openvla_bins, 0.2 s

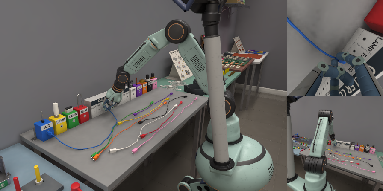R -203 79 1229, -39 74 55, -72 -62 31, 17, tips 0 28 101, 10 6 147, -10 4 146. Base. Camera 1354, 1 -94 -34

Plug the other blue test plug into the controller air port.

128 128 128 128 128 128 23 128 128 128 123 124 123 134 123 123 128 128 128
